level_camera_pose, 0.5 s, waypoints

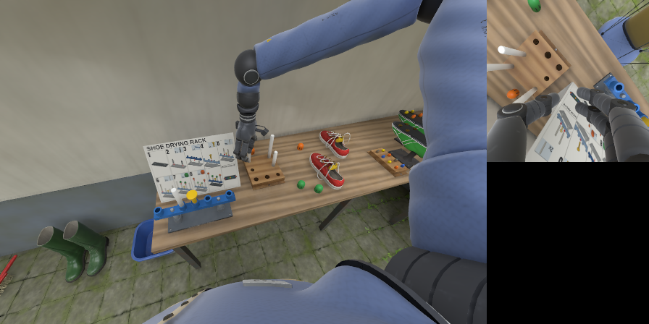R 13 517 524, -1 100 -2, -49 -2 -87, 28, tips 0 -26 176, 15 25 178, -15 25 178. Base. Head -10 47. Camera 763, 0 74 67, 100 0 0
R503629381499600498451498413028t500500500i500500500m500500500 B500500500 E500500

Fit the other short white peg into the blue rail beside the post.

R543643409500600500451500413028
